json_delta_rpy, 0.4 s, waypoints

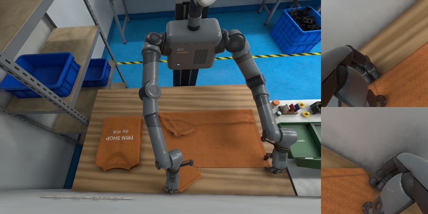R 764 -113 17, 0 0 -100, 99 -16 0, 32, tips 17 23 124, 26 71 125, 6 72 125, -15 71 121. L 655 423 17, 0 -1 -100, -100 0 0, 32, tips 17 -22 123, 26 -71 125, 6 -72 125, -15 -71 121. Base. Camera 782 -119 957, -48 -8 -87, -2 100 -8

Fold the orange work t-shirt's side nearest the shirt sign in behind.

{"right": {"position": {"x": -3.4, "y": 1.3, "z": -4.4}, "rotation": {"roll": -0.2, "pitch": 0.0, "yaw": 0.1}, "grip": 0.00, "thumb": {"thumb_x": 3.7, "thumb_y": 36.0, "thumb_z": -13.2}, "index": {"index_x": -2.2, "index_y": -21.1, "index_z": -6.2}, "middle": {"middle_x": 0.0, "middle_y": -11.1, "middle_z": -3.2}, "ring": {"ring_x": 0.3, "ring_y": -7.3, "ring_z": 0.0}}, "left": {"position": {"x": -2.8, "y": -0.4, "z": -5.4}, "rotation": {"roll": -0.1, "pitch": 0.1, "yaw": 0.0}, "grip": 0.00, "thumb": {"thumb_x": 3.8, "thumb_y": -38.9, "thumb_z": -15.3}, "index": {"index_x": -2.2, "index_y": 22.6, "index_z": -7.4}, "middle": {"middle_x": 0.0, "middle_y": 12.3, "middle_z": -4.2}, "ring": {"ring_x": 0.3, "ring_y": 7.3, "ring_z": 0.0}}, "base": {"forward": -0.1, "left": 0.0, "turn_left": 0.0}}
